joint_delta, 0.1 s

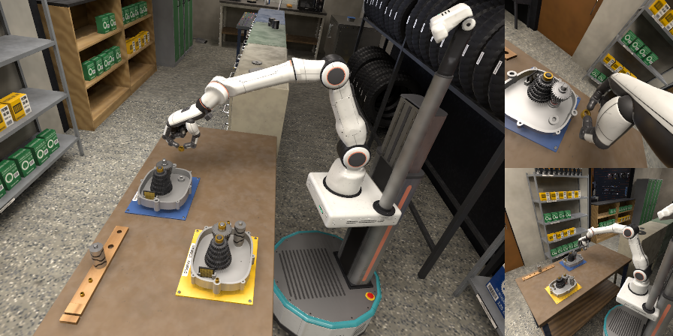R joints 9 21 90 -14 35 -2, 758 -100 150, 3 -1 -100, 98 -22 3, 6, tips 24 46 155, 26 83 158, 10 64 90, -14 61 80, -31 59 72. Torso joints 461. Base. Camera 703 1018 839, -18 -80 -57, -98 15 10

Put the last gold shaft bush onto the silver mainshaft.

R458538431449535557494t502514494i502487493m500500500r500500500l500500500 B500500500
